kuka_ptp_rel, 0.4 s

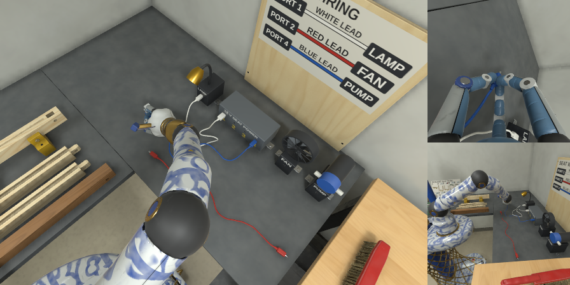R joints 3 56 37 93 -123 -28 116, 538 401 82, 5 84 -54, 87 24 44, 3, tips 0 -13 145, 3 1 140, -11 8 145. Torso joints 541. Base. Camera 340 -65 826, 34 29 -90, 71 -70 4

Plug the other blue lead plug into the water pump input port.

PTP_REL {A1 21.84, A2 -1.31, A3 12.74, A4 14.39, A5 15.43, A6 12.47, A7 -17.33}
GRIP(8.8)
SET_thumb({thumb_x -0.5, thumb_y 0.5, thumb_z -0.5})
SET_index({index_x -0.7, index_y -0.1, index_z -0.9})
SET_middle({middle_x 0.8, middle_y -1.2, middle_z -2.0})
